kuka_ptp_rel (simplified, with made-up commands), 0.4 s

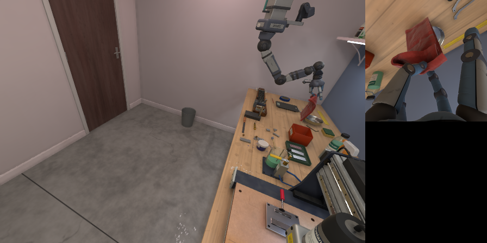R joints 23 37 98 0 -112 -9, 495 -215 1066, 35 -15 -92, 90 -21 38, 1, tips 0 -7 148, 99 0 141, -1 10 150, -89 0 146. Torso joints 538. Base. Camera -706 -1451 1503, 5 83 -56, 100 1 10

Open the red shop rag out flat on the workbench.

GRIP(0.0)
